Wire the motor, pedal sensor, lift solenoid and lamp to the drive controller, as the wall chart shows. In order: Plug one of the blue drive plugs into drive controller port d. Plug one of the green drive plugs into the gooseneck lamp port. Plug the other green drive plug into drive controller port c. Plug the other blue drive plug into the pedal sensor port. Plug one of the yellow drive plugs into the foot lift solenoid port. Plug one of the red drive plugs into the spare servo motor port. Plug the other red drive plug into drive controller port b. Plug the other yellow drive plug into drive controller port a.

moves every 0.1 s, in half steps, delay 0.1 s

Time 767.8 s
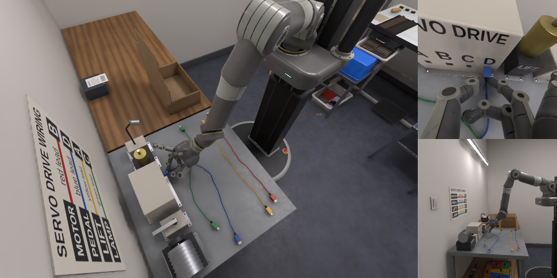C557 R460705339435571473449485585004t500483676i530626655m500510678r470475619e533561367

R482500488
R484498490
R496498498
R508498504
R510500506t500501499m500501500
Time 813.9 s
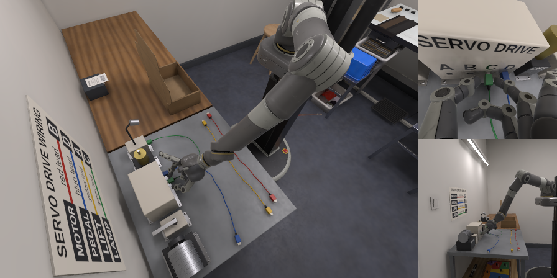C557 R465703327428568485463480591028t500473675i530623659m500524678r470475619e565572349

R506504510498492498500
R512508520496484494500i500505495
R512506524494480494500
R512506520494480494500
R510504508496488496500i500504496
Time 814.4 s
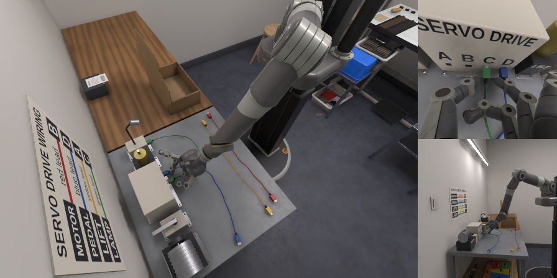C557 R467705331432569476452483586028t500473675i530624657m500524678r470475619e554566354

hold
R502500500
Ri500503497
Rt500510500m500490500
Rm500491501
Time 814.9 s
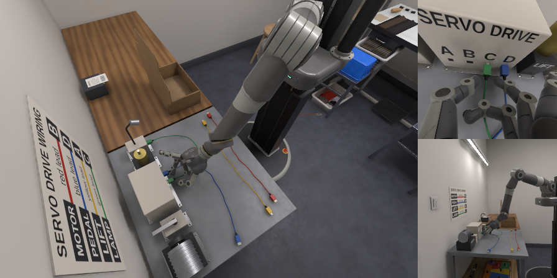C557 R468705331434570473449485585027t500474675i530625657m500524678r470475619e548564357

Rm500490500
Rt500504500m500493499
Rm500495499
hold
hold
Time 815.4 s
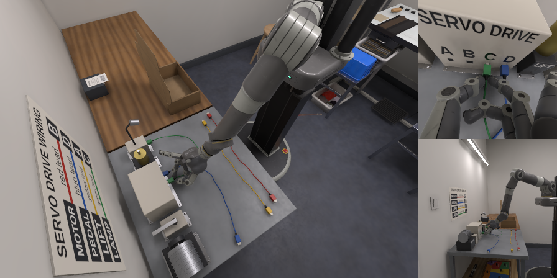C557 R468705331434570473449485585005t500483676i530625657m500511678r470475619e548564357

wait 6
R494498496
R490498494
R488498494
R486496492
R482494490t500500501
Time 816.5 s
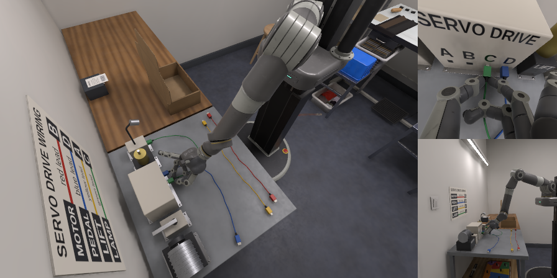C557 R467705331434570473449485585004t500483676i530625657m500511678r470475619e548564357

R478496488m500499501
R476496486
R478498488t500501501m500499501
R482496488m500498501
R482498488
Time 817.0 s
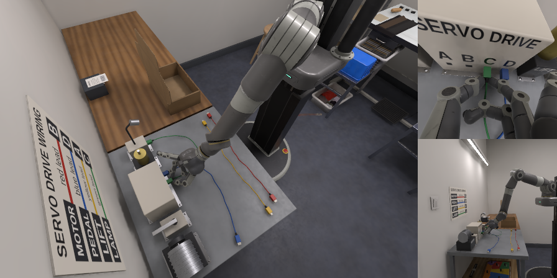C557 R466705330435571473449485585005t500483676i530625657m500511679r470475619e547565357

hold
R484498490
R496498496
R508498504
R510498504t500501499m500499498
R506500502t500502497m500500497
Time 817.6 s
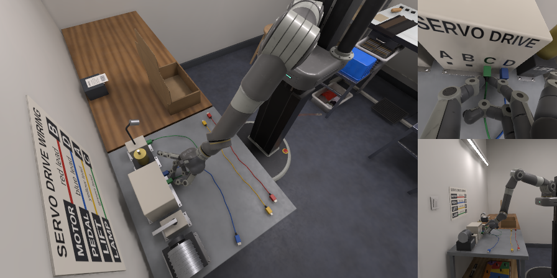C557 R467705331434570473449485585005t500483677i530625657m500511680r470475619e547564357

Rt500500498m500500498
hold
Rt500499501m500500501
hold
Rt500490501m500510501
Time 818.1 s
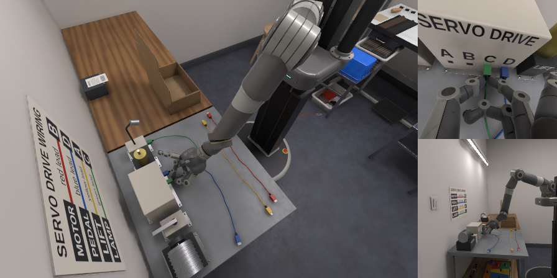C557 R467705331434570473449485585004t500483675i530625657m500511678r470475619e547564357

Rm500509499
Rm500509500
Rm500507500
hold
hold
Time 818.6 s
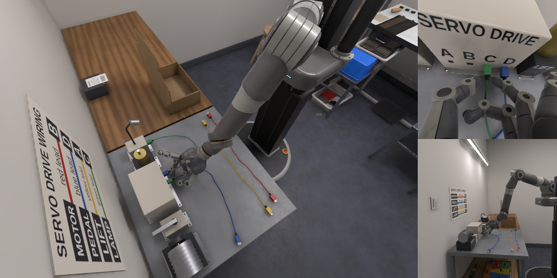C557 R467705331434570473449485585024t500474676i530625657m500522678r470475619e548564357

hold
hold
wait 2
R512484506e510484500
R526468510500496500500e516466504
R548460502498486500500
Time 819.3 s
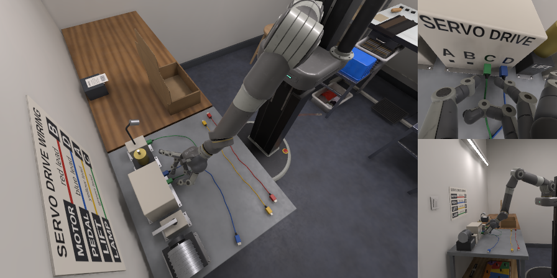C557 R469702332434570472449485585027t500474676i530625657m500524678r470475619e548562357

R564462490498474498500
R564472476498466496500
R562486466496464496500
R558494460496464496500
R556498454496462496500e482492514
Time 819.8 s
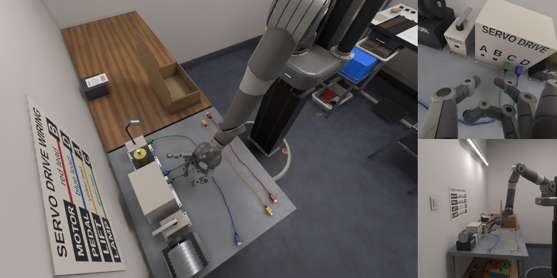C557 R486695326445570454428488568027t500474676i530625657m500524678r470475619e548551362

R554500452496462496500e484496512
R554500452498462496500e480498514
R550500450498462496500e478498514
R548500446496462494500e476502512
R546502446498462494500i500502498e476504512
